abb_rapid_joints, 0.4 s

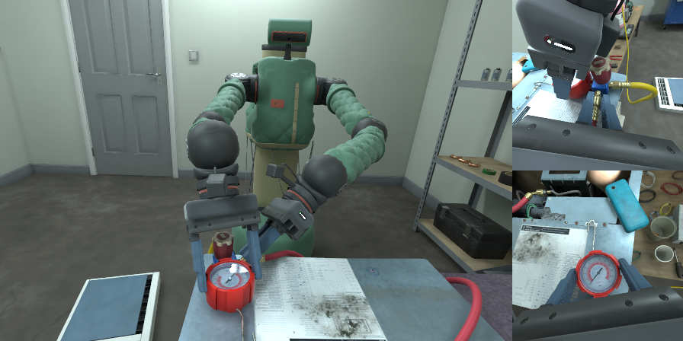R joints 77 10 -39 33 -134 70 -9, 1204 -204 37, 49 18 -85, 34 -94 0, 75. L joints 78 3 -72 41 -84 42 -61, 1130 -176 25, 44 -70 -57, -89 -25 -37, 15. Torso joints 459. Camera 1543 -184 336, -94 3 -34, 2 100 4
T_ROB_R: MoveAbsJ [76.5,10.0,-38.8,33.3,-134.4,70.0,-8.8], vmax, fine, tool0;
T_ROB_R: g_MoveTo 74.8;
T_ROB_L: MoveAbsJ [78.3,3.0,-71.8,41.3,-83.9,42.0,-60.9], vmax, fine, tool0;
T_ROB_L: g_MoveTo 14.6;
Set_torso [458.9];

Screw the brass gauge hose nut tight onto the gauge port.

T_ROB_R: MoveAbsJ [76.5,10.0,-38.8,33.2,-134.5,69.9,-8.6], vmax, fine, tool0;
T_ROB_R: g_MoveTo 65.0;
T_ROB_L: MoveAbsJ [77.4,5.9,-75.0,48.6,-93.7,32.9,-59.2], vmax, fine, tool0;
T_ROB_L: g_MoveTo 0.0;
